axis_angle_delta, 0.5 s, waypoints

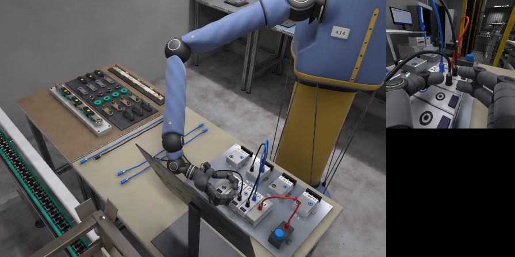R 726 -320 91, 10 98 -15, 99 -10 0, 23, tips 0 -23 159, 15 22 160, -15 22 160. Base. Camera 1529 -246 1087, -73 -23 -65, -31 95 2

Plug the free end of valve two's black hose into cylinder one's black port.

position: -2.3 -13.6 2.9; rotation: -0.94 0.20 -0.28 27.2; gripper: 2.3; thumb: 0.0 0.0 0.0; index: 0.0 0.0 0.0; middle: 0.0 0.0 0.0
base: 0.0 0.0 0.0
